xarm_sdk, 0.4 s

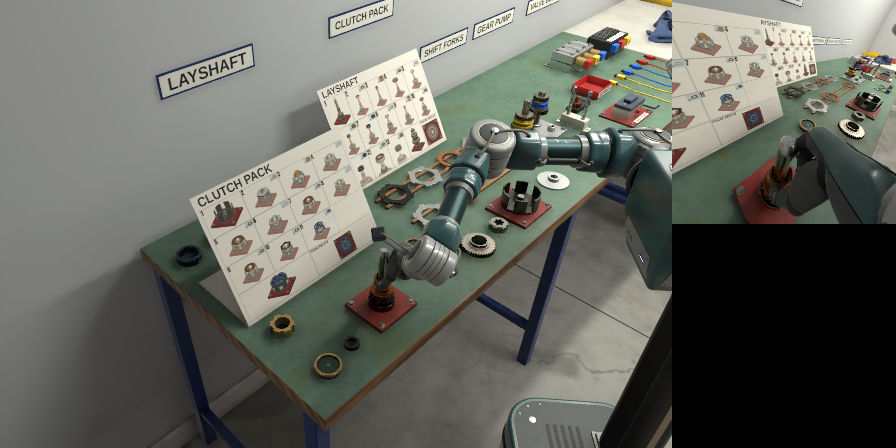R 602 42 89, 45 -10 -89, -20 -98 0, 20, tips 14 22 124, 15 68 125, 6 45 63, -10 43 56, -22 42 51. Base. Camera 610 920 930, 8 -78 -62, -100 -10 -1
arm.set_servo_cartesian([602.4, 41.9, 88.6, 179.7, -27.5, -11.4])
arm.set_gripper_position(177)
arm.move_thumb(14.4, 21.8, 124.2)
arm.move_index(14.6, 68.2, 125.0)
arm.move_middle(6.3, 45.4, 62.8)
arm.move_ring(-10.0, 42.8, 56.2)
arm.move_little(-21.8, 41.5, 51.2)
base.move(0.0, 0.0, 0.0)

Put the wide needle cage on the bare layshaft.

arm.set_servo_cartesian([602.1, 42.2, 77.3, 179.7, -27.5, -11.3])
arm.set_gripper_position(43)
arm.move_thumb(14.9, 37.0, 121.1)
arm.move_index(17.2, 55.6, 121.7)
arm.move_middle(6.3, 45.5, 62.9)
arm.move_ring(-10.1, 43.1, 56.1)
arm.move_little(-21.1, 40.7, 52.0)
base.move(0.1, 0.2, 0.0)
